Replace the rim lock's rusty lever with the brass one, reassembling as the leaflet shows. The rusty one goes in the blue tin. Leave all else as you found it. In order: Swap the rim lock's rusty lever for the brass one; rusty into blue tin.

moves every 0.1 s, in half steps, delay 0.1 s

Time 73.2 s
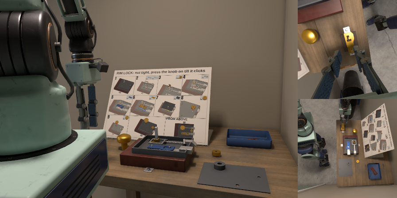C509 R445545424500600500465500406033e442407369

R490558500
R500558500e504522550
R500552500e507522546
R500538500e502518533
R500524498
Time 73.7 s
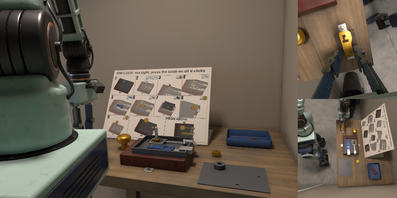C509 R444559424500600499465499406033e441413381

R501512498
hold
hold
hold
R498504500
R500510500
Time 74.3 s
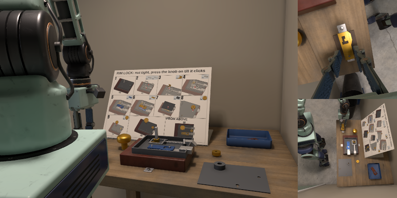C509 R444561424500600499465500406033e441414382

R500516500
R500516498
R500512498502500501500
R500508500
R502502500500500500500
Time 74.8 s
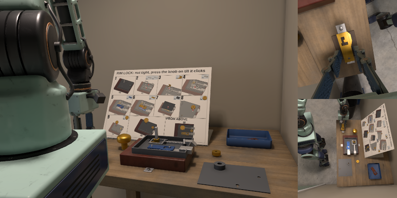C509 R444564424499600500465500406033e442415385

hold
R500500500
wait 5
R502500500
hold
hold
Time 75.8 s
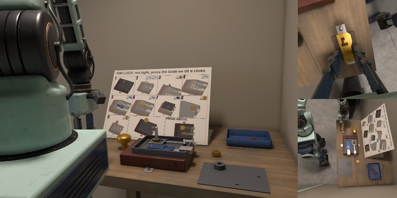C509 R444564424500600500465500406033e442415385

hold
R500500500500500500483
hold
hold
hold
hold
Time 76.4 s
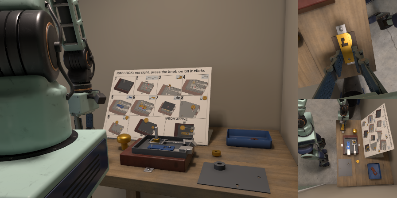C509 R444564424500600500465500406026e442415385

hold
hold
hold
R500496500
R500490500
R502478500
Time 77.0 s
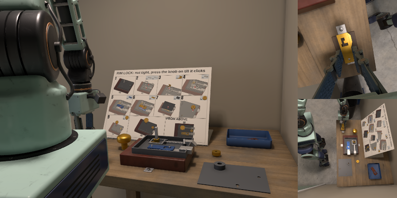C509 R444563424500600500465500406025e442415384

R508468498
R524466496
R542466494
R566472490
R583478486
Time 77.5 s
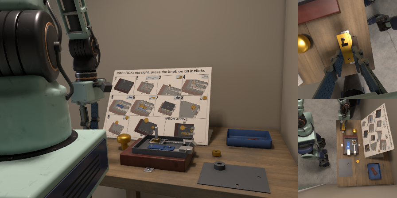C509 R453555422499600500465500406025e446410376

R593482486
R593484486
R594482488
R597482485
R595484485
